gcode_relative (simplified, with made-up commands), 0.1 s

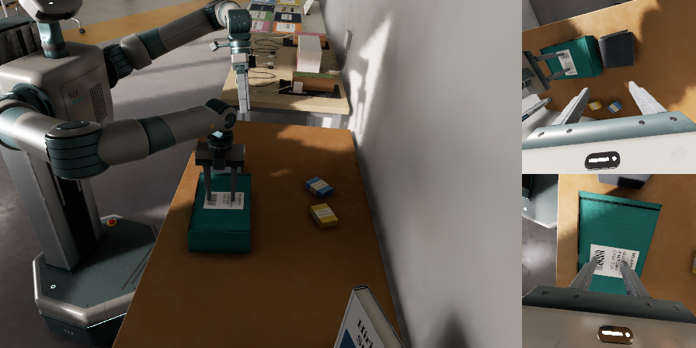R 631 -124 95, 0 0 -100, 96 29 0, 58. L 611 144 249, 21 -29 -93, -22 92 -34, 95. Base. Camera 943 -899 787, -20 78 -59, 96 28 5

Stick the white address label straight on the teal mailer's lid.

T1 G91 G1 X0.0 Y0.0 Z0.0 A0.0 B0.0 C0.0 S17.7
T2 G91 G1 X-0.3 Y-0.1 Z0.2
